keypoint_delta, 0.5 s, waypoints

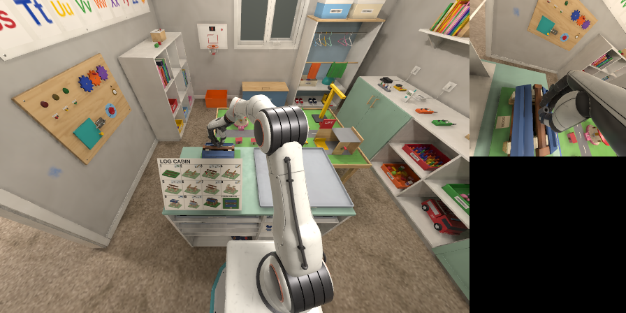R -101 651 698, 2 100 -2, -85 3 52, 12, tips 21 47 177, 34 81 178, 8 80 178, -14 60 81, -31 59 74. Base. Head 0 48. Camera 842, 0 74 67, 100 0 0

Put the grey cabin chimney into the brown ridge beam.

R500501500509500495492500505t500495500i500507500m500507500r500500501l500499501 B500500500 E499500
